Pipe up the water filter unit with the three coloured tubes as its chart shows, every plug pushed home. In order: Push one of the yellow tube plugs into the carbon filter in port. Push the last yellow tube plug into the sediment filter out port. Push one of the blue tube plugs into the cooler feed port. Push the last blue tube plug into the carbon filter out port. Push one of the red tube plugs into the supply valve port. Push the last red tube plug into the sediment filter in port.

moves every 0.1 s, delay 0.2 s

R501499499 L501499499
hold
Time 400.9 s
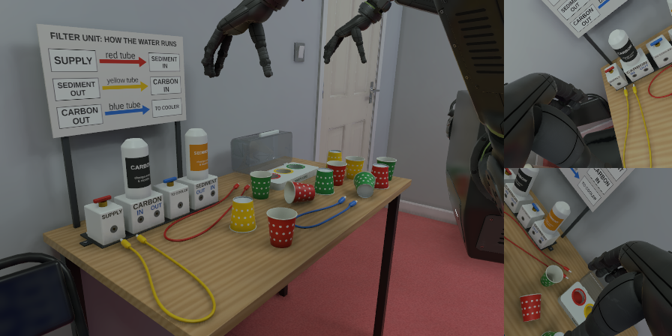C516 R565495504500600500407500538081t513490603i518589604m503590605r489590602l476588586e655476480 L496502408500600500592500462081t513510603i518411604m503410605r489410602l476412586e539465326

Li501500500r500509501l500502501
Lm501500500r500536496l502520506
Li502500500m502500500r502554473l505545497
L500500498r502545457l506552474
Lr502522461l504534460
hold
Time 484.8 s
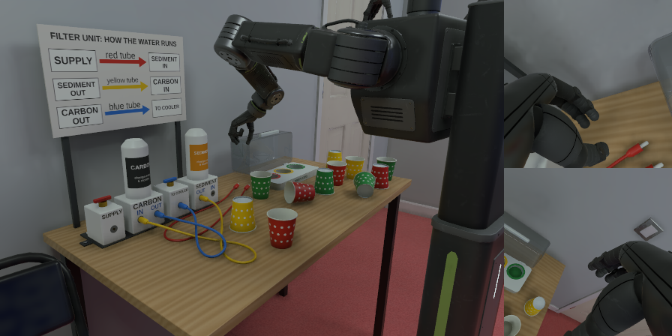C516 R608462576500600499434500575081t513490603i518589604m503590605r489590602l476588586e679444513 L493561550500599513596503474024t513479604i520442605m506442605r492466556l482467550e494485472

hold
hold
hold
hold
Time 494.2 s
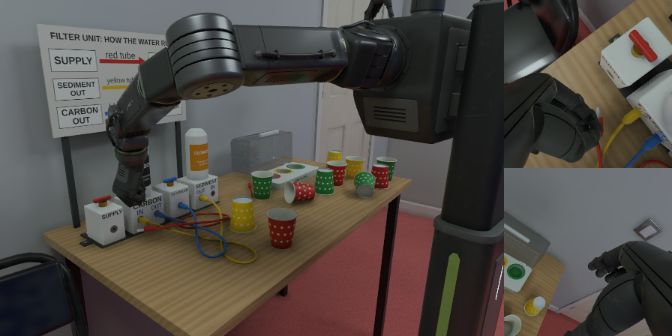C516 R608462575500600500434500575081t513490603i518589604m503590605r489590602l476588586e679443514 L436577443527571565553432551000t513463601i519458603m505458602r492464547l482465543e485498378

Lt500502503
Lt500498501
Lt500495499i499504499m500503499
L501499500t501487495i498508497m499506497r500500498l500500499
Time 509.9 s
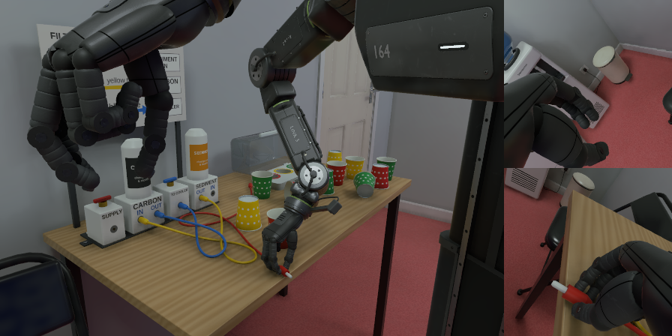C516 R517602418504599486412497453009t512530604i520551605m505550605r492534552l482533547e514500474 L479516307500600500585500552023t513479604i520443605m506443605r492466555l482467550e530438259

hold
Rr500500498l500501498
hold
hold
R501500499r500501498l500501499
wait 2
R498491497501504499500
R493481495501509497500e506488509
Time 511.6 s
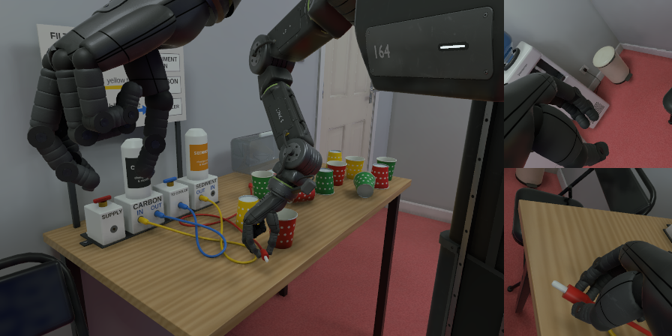C516 R505588412514597481401514499009t512530604i520551605m505551605r492536547l482535543e512494477 L479516307500600500585500552023t513479604i520443605m506443605r492466555l482467550e530438259

R462477499496535489500
R459479507494535491500e492484501
R455481516493534493500
R451483524491534495500
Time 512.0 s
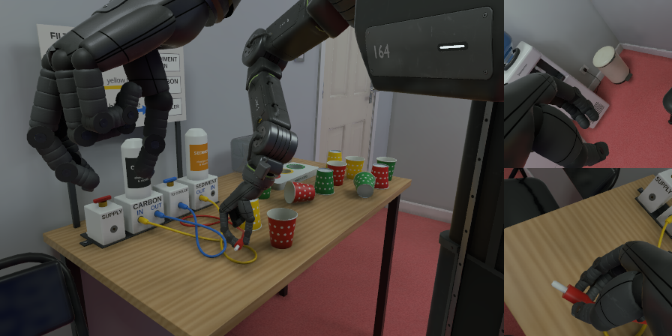C516 R493580409518594471411528537009t512530604i520551605m505551605r492536547l482535543e509491476 L479516307500600500585500552023t513479604i520443605m506443605r492466555l482467550e530438259

R449484531491534496500
R447484534490534497500
R446484536490534498500
R446484536491533498500
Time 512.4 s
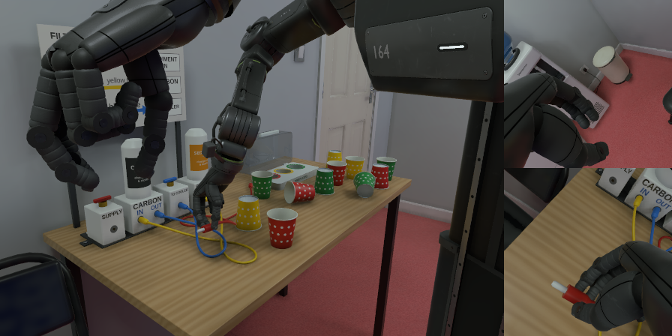C516 R477575416509589456434538564009t512530604i520551605m505551605r492536547l482535543e511484479 L479516307500600500585500552023t513479604i520443605m506443605r492466555l482467550e530438259

R447484535491533498500
R447484535491533498500
R447484534490534498500
R448486533490534499500
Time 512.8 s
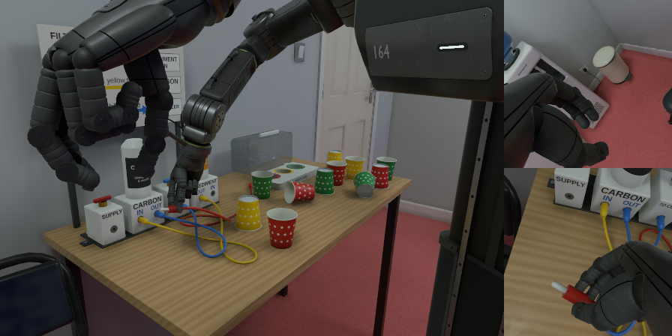C516 R458570428494584446463548579009t512530604i520551605m505551605r492536547l482535543e511480480 L479516307500600500585500552023t513479604i520443605m506443605r492466555l482467550e530438259

R453492529491534499500
R460500523493533499500
R470512514495533499500e480512485
R479522506496532500500
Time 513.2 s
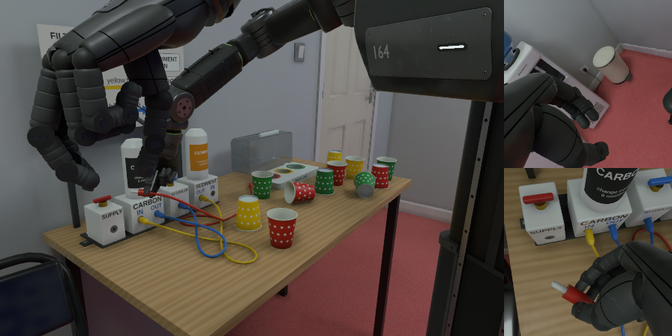C516 R440566438474578443495558581008t512530604i520551605m505551605r492536547l482535543e508481478 L479516307500600500585500552023t513479604i520443605m506443605r492466555l482467550e530438259

R489529498498529501500
R496531494500524501500
R500531490500520500500e492531484
R499532489500518500500e504549483
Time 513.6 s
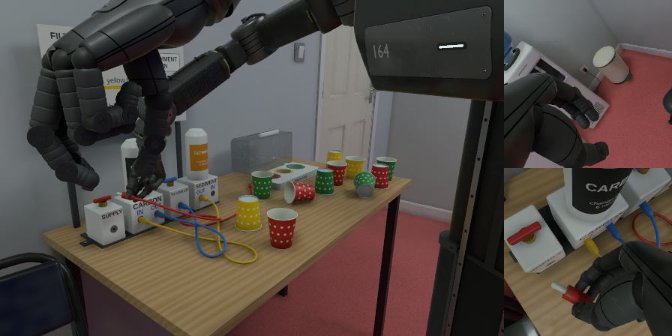C516 R432573440456576452524562575008t512530604i520551605m505551605r492536547l482535543e502487473 L479516307500600500585500552023t513479604i520443605m506443605r492466555l482467550e530438259

R499536491500519500500t504520492i498488496e516567478
R500539496501518500500e518566474
R500539502501516500500e513551474
R499531504501511501500
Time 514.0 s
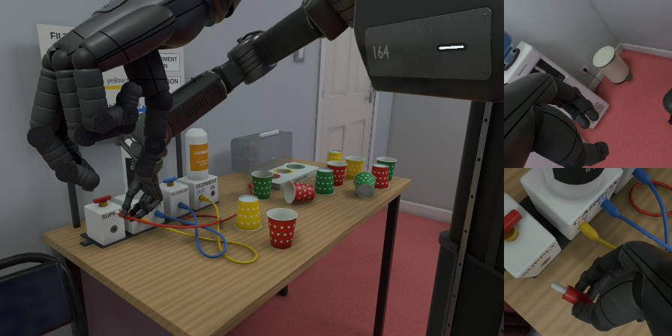C516 R431584437447576462539562568008t512530604i520551605m505551605r492536547l482535543e504504466 L479516307500600500585500552023t513479604i520443605m506443605r492466555l482467550e530438259

hold
hold
hold
hold
